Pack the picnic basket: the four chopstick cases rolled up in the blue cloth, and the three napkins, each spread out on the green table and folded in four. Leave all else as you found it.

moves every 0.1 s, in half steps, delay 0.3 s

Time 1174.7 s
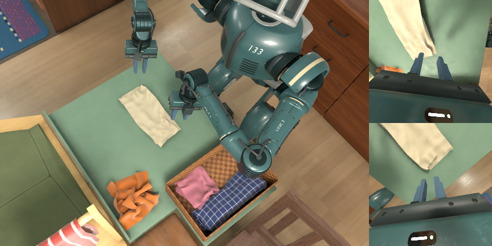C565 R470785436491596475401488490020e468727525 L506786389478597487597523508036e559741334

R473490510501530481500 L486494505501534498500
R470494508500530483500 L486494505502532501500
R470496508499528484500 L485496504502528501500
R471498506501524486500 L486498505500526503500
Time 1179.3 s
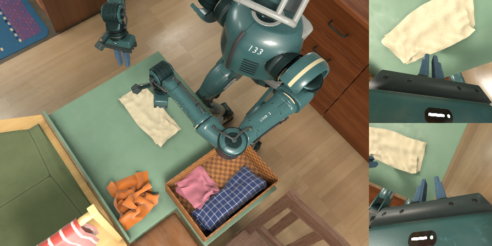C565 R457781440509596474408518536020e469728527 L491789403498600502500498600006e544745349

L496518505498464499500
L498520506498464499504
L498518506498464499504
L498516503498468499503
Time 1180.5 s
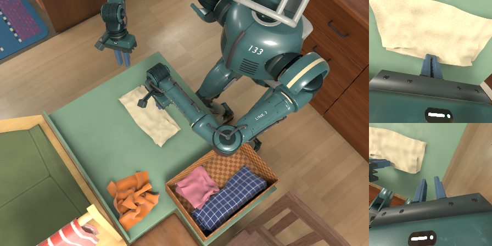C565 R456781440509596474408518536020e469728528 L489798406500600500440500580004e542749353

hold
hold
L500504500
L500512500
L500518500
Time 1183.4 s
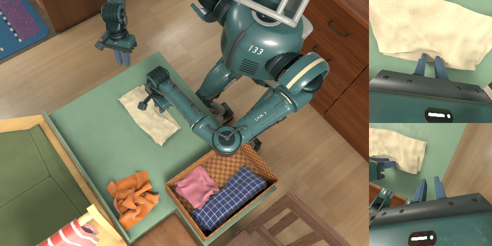C565 R457781440509596474408518536020e469728528 L489802406500600500440500580022e542752353

L500506500
hold
L501506498501500498507
hold
hold
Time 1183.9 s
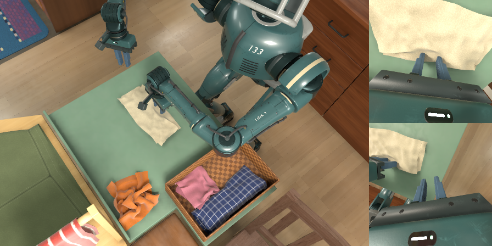C565 R457781440509596474408518536020e469728528 L489802406500600500440500580029e542752353

hold
L501506498498500499508
hold
hold
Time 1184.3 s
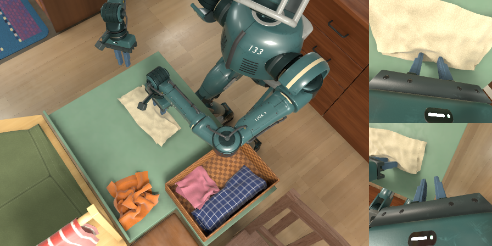C565 R457781440509596474408518536020e469728528 L489802406500600500440500580036e542752353

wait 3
L501506498500498500500
hold
hold
L501500498
L498492496
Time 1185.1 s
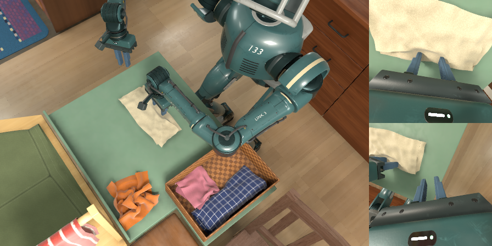C565 R457781440509596474408518536020e469728528 L489802406500600500440500580043e542752353

L489482492
L479478487
L471488479
L466498475
L474506481
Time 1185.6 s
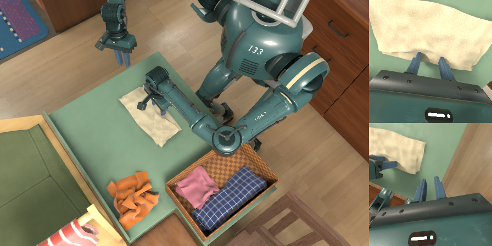C565 R457781440509596474408518536020e469728528 L488801405500600500439500580044e542751353

L485508489502502501500
hold
hold
hold
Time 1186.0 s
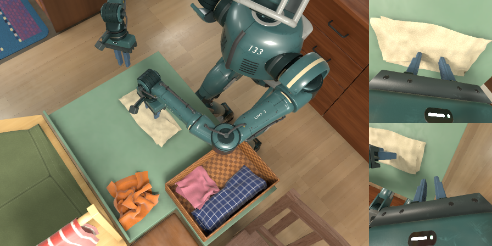C565 R457781440509596474408518536020e469728528 L482799401500600500439500580044e541750354

L500504500
L500510500
L500516500
L500518500
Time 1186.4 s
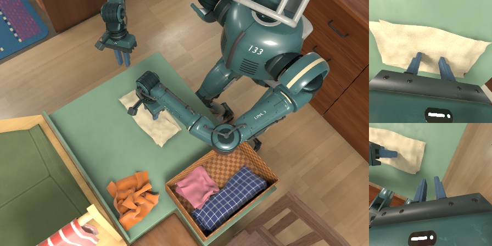C565 R457781440509596474408518536020e469728528 L481800400500600500440500580044e541750354

L503516500
L503520500
L503518500
L503514500
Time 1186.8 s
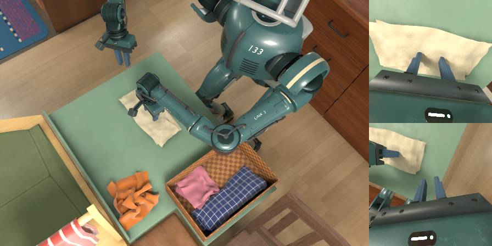C565 R457781440509596474408518536020e469728528 L481802400500600500440500580044e541751354

hold
L503512500
hold
L503510500
hold
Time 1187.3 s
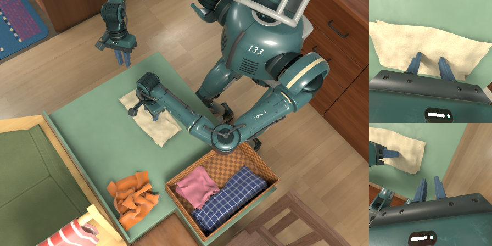C565 R457781440509596474408518536020e469728528 L481802400500600500440500580044e541751354

hold
L501510498501500498497
hold
L502512501
L502512501
L502510501500500500496
hold
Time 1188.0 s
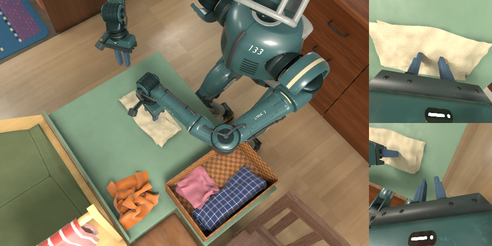C565 R457781440509596474408518536020e469728528 L481802399500600500440500580041e541751355

hold
L500512500
L500512500503500500496
hold
L502510501
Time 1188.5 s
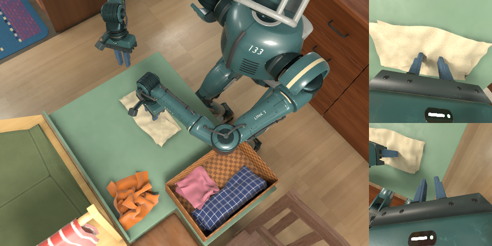C565 R457781440509596474408518536020e469728528 L481802399500600499440500580037e541751354

hold
L502510501500500500497
hold
L500510500501500498497
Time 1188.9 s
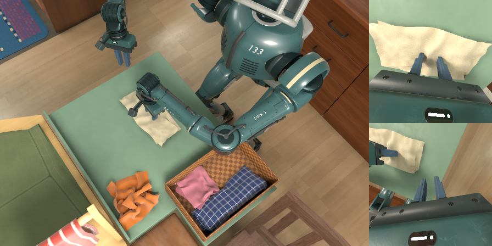C565 R457781440509596474408518536020e469728528 L481802399500600500440500580034e541752354

hold
L502512501501500498497
hold
L502510501
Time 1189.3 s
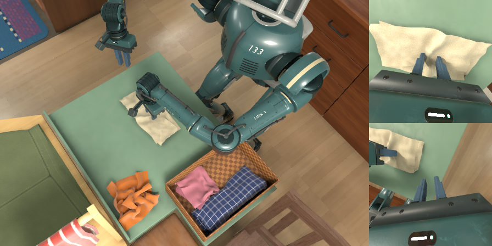C565 R457781440509596474408518536020e469728528 L481802399500600500440500580029e541751354

hold
L500510500500500500497
hold
L502512501
hold
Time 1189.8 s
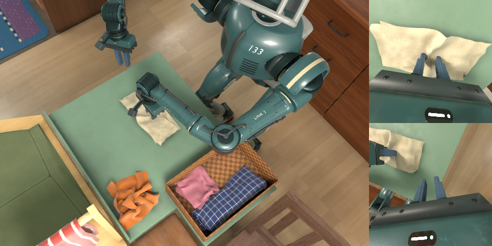C565 R457781440509596474408518536020e469728528 L481802399500600500440500580023e541752355

L500510500501500498497
hold
hold
hold
L502512501500500500496
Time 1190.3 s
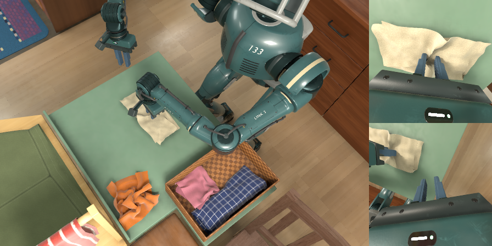C565 R457781440509596474408518536020e469728528 L481802399500600500440500580021e541752355

hold
hold
L500510500
L500510500501500498496
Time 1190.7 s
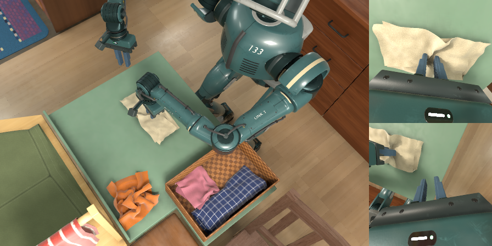C565 R457781440509596474408518536020e469728528 L481802399500600499440500580018e541752355

hold
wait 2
L502512501500500500496
hold
L503510500501500498500
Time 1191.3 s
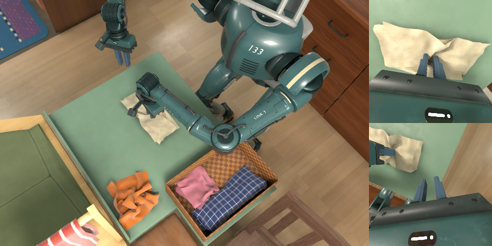C565 R457781440509596474408518536020e469728528 L481802399500600500440500580014e541752355

hold
L502512501501500498497
hold
hold
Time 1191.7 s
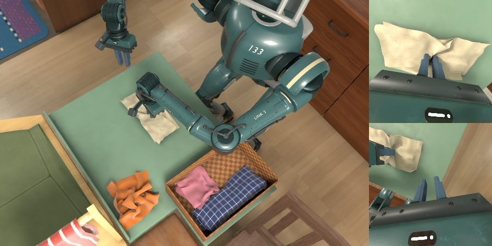C565 R457781440509596474408518536020e469728528 L481802399500600500440500580011e541752355

hold
L500510500501500498497
hold
L502510501500500500504
hold
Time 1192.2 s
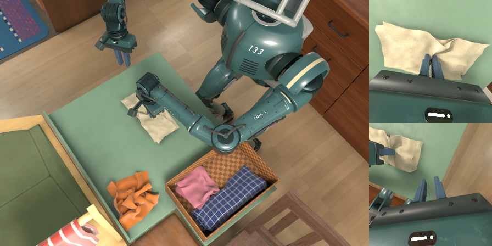C565 R457781440509596474408518536020e469728528 L481802399500600500440500580007e541752355

L502512501501500498495
hold
L502510501
hold
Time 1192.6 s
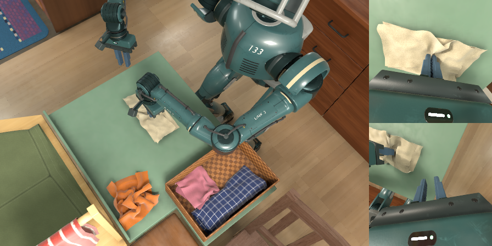C565 R457781440509596474408518536020e469728528 L481802399499600500440500580003e541752354

hold
hold
L500512500
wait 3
L500508500
L500504500
L500496500500502500500
L501486498
L501478498500502500500
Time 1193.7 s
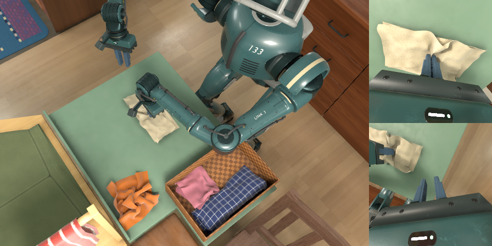C565 R457781440509596474408518536020e469728528 L481802399500600500440500580002e541752355

L500474500500502500500
L500472500500504500500
L498472499
L498472499500502500500
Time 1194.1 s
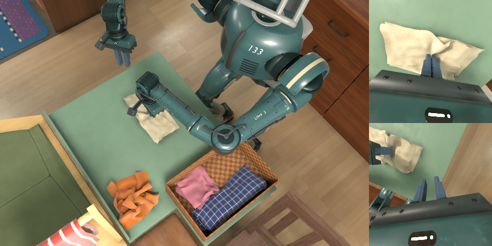C565 R457781440509596474408518536020e469728528 L481800399500600500441500581002e541751354

L500472500500502500500
L500476500
L498480499500502500500
L498486499
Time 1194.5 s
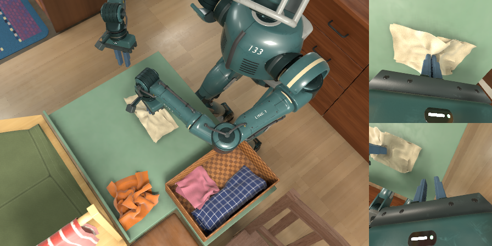C565 R457781440509596474408518536020e469728528 L481794399500600500442500582002e540748354

L500492500
L500496500
hold
hold
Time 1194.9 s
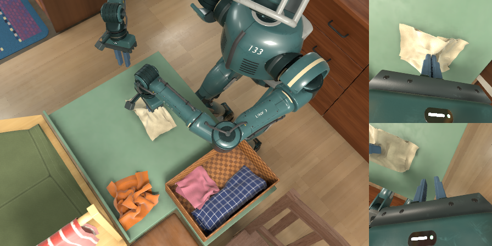C565 R457781440509596474408518536020e469728528 L481789399500600500444500583002e540745354

hold
R500500497 L500496500500502500500
R498500496500502500500 L500490500500504500500
R498500493500504500500 L498478499500506500500
R496500492500504500500 L498470499500510500500
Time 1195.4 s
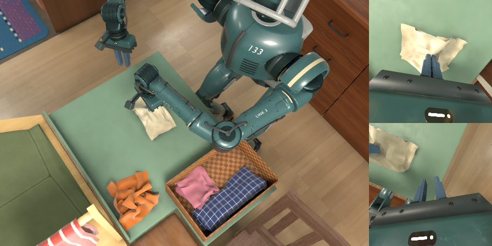C565 R457781440509596474408518536020e469728528 L481789399500600500444500583002e540745354

R494500488501506498500 L497462498500514500500
R493500485501506498500 L495458496498516499500
R492500484501508498500 L494458495500520500500
R490500483500510497500 L495464494500524500500
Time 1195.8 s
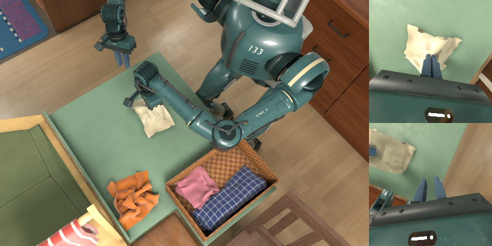C565 R456781439509596474409518538020e468727526 L481784399500600500448500585002e540743354

R489500482500510497500 L492472491500528500500
R487498483500508497500 L492480491500532500500
R489496485501508496500 L492486491500532500500e498480503
R491496486501508496500 L491488488500532500500e498486503
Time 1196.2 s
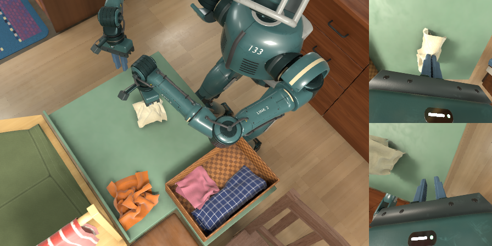C565 R454781436509596474412519543020e467727523 L479775398500600500461500592002e539738355

R491498488500506497500 L489492487500530500500e498490503
R488496489500506497500 L489492487500532500500
R488496489501508496500 L489492487499532502500
R490498490501508496500 L489496487499530502500
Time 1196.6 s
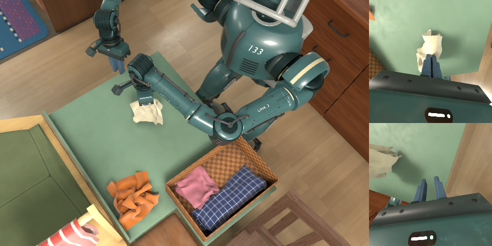C565 R452780432510596474415522549020e465726519 L478772396501600500484500599002e538735356

R491496488501506496500 L488496486500530500500
R491494488501506496500 L488496486500532500500
R491494488501508496500 L488498486500532500500
R491496488501508496500 L488498486500530500500
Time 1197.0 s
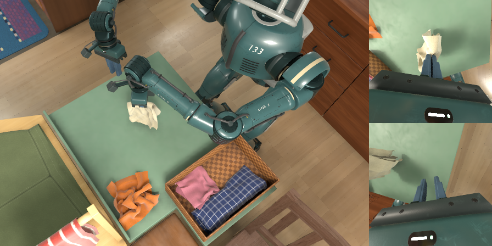C565 R450779430511596474419524553020e464725516 L475770393500600500507500600002e538733356

R491496488501508496500 L489500485500530500500
R491496488499508494500 L489500485500532500500
R491496488499508494500 L486500485500532500500
R491496488501508496500 L483500485499530502500
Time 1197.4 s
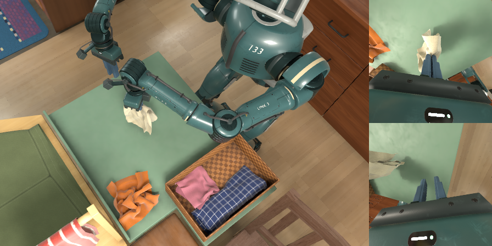C565 R448778427513596474423526558020e463724513 L473770390501600500531500595002e538733358

R491496488502508494500 L485500484500532503500
R493496490502508494500 L486500482502532501500
R493496490500508493500 L484500481500530500500
R491496488500508493500 L483500483500530500500
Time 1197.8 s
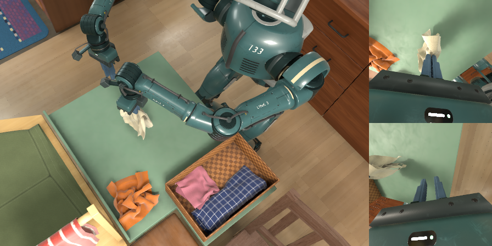C565 R446777425516595473427529562020e462724510 L470770386501600500552500585002e537732359

R493496490501508496500 L483500485499528502500
R494496491501506496500 L487500488499524502500
R496496495501506496500 L492500491500518500500
R498500496 L495500494500510500500
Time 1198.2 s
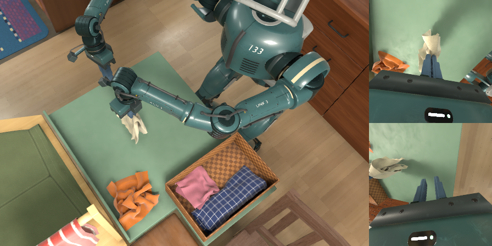C565 R444776422519594473433533567020e461724507 L467770382501600500571499571002e536732360

L498500496
hold
hold
hold
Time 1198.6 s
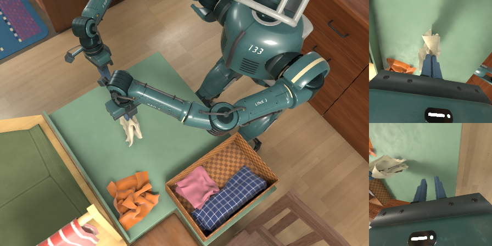C565 R443776421521594473437534570020e461723505 L464770380500600500580500561002e535731362

hold
hold
hold
L502502501499502502500
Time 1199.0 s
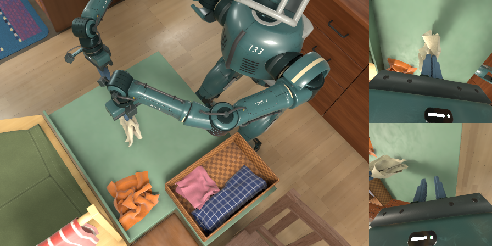C565 R443776421520594473437534570020e461723505 L464770380500600500580500560002e535731362

L505506504496502505500
L510512507493500510500
L513518509489500515500
L516522512488500516500e520510465
L521524515487500518500e523506465
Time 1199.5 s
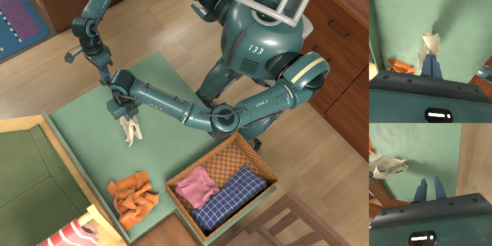C565 R443776421520594473437534570020e461723505 L465771381497600498580503560002e536732361

Re502496501 L524522518488500516500
R500498500 L526520519489500515500
L526520519492500514500
L526522519492500511500
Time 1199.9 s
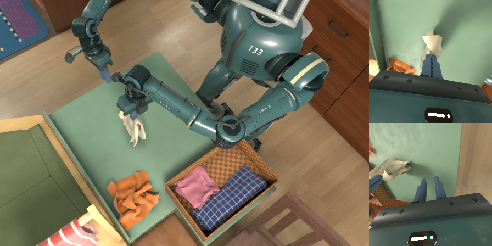C565 R443776421521594473437534570020e461724505 L469776384485598488578519559002e540734353

L526518519493500510500
L527518520493500510500
L526520519493500510500
L526520519494502508500
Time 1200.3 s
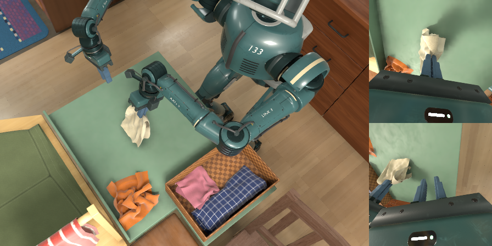C565 R443776421520594473437534570020e461723505 L474780388475595481576531557002e543736349

L526522519494502508500
L526522519494500508500
L526522519495498506500
L526524519495500504500
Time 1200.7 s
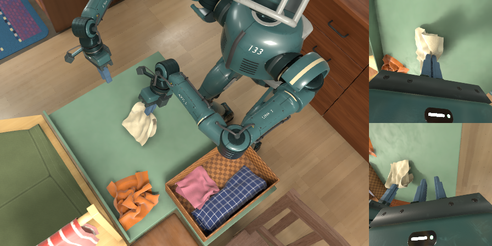C565 R443776421520594473437534570020e461723505 L480784392468592477574539555002e545738347

L524524518495500504500
L526524519498500503500
L526524519
L526524519
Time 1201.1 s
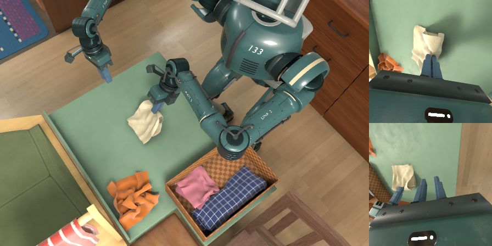C565 R443776421520594473437534570020e461723505 L485789396464589473572545553002e545740347

L527526520
L526526519
L524522518
L521520515
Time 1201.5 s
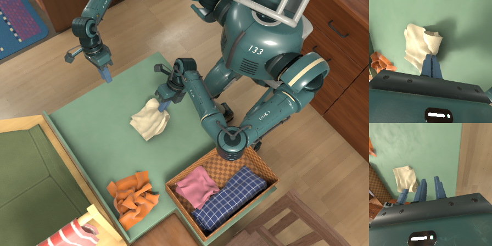C565 R443776421520594473437534570020e461723505 L491795400463589472571546553002e544743348

L515514511
L508508506
hold
hold
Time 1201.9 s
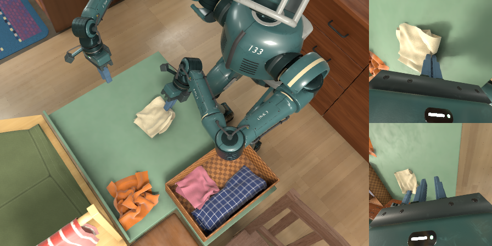C565 R443776421520594473437534570020e461723505 L496799404463589472571546553002e544747349

L501500498499500502500
hold
L500500500
hold
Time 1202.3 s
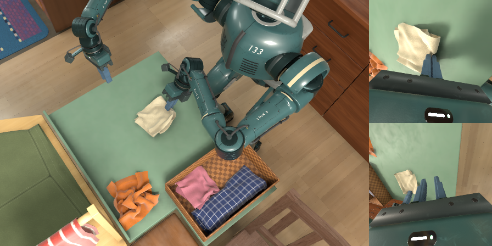C565 R443776421520594473437534570020e461723505 L496800404463589472571546553002e543747350

L498496499501500498500
L497488498502500497500
L494476495504500495500
L490466493505500494500
L487458491506500492500
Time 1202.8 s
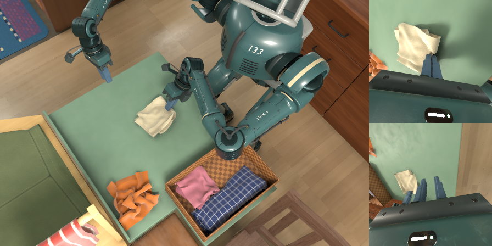C565 R443776421520594473437534570020e461723505 L496800404463589472571546553002e543747350

L485452489507500490500
L487450491507500490500
L487450491507500490500
L489450487507500490500
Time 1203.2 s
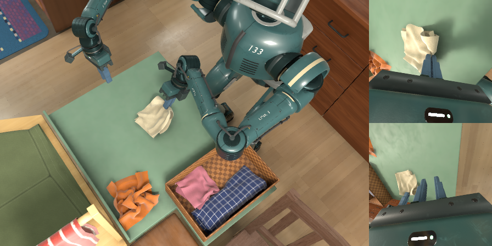C565 R443776421520594473437534570020e461723505 L495793403467591475573541555002e544744348

L492450484508500489500
Re500502500 L493450482508500489500e505470494
L493452482508500489500e508458493
L497452480507500490500e510452493
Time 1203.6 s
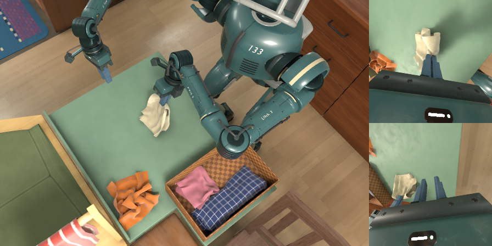C565 R443776421520594473437534570020e461723505 L492782401474595481576532557002e545739347

L498450479507500490500e509462494
L502452477507500490500e510474493
L507454473506500492500e514468491
L511458471503500492500e522458487
